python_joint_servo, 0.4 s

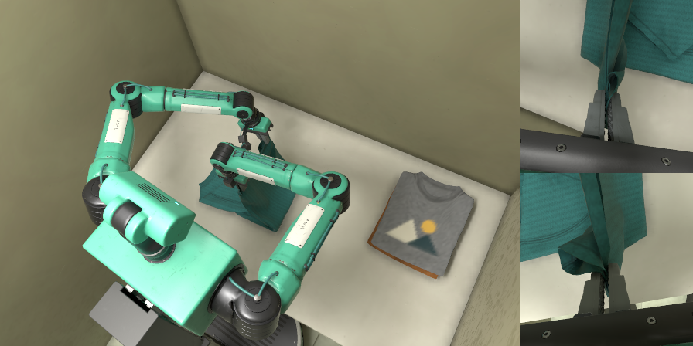R joints 74 -3 -102 95 73 -87 91, 410 129 253, 1 -12 -99, 17 -98 12, 6. L joints 73 42 -94 95 82 -63 -116, 605 167 254, 5 -25 -97, -18 95 -26, 5. Torso joints 864. Base. Camera 6 -495 1792, 28 35 -89, 58 -80 -13
right.servo_j([1.291, -0.051, -1.784, 1.653, 1.276, -1.518, 1.584])
right.gripper.move(0.006)
left.servo_j([1.274, 0.725, -1.638, 1.651, 1.432, -1.092, -2.031])
left.gripper.move(0.005)
torso.move(0.864)
base.move(0.000, 0.000, 0.000)

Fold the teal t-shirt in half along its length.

right.servo_j([1.293, -0.036, -1.787, 1.673, 1.268, -1.521, 1.599])
right.gripper.move(0.007)
left.servo_j([1.270, 0.712, -1.633, 1.644, 1.437, -1.089, -2.037])
left.gripper.move(0.000)
base.move(0.001, 0.002, 0.007)
